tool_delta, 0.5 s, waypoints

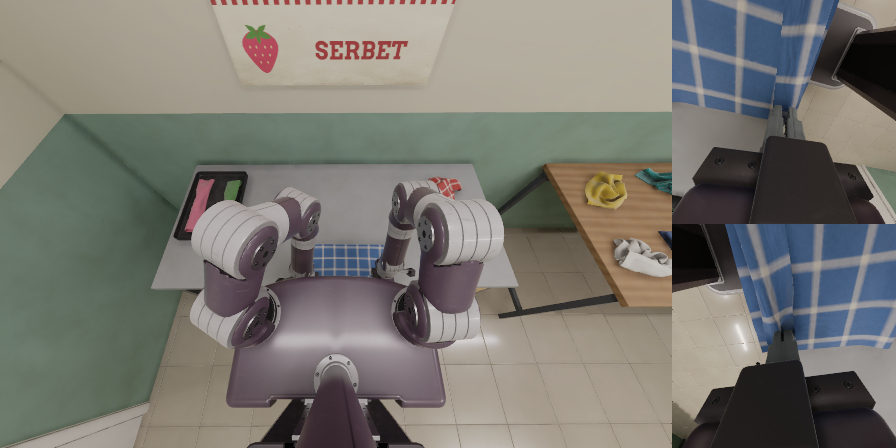R 176 904 226, 0 100 0, -7 0 100, 2. L -107 903 204, 0 100 0, 8 0 -100, 8. Base. Head 0 62. Camera 1725, 0 88 47, 100 0 0

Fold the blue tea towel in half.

R501489499500500504499 L500500499500500502497 B501500500
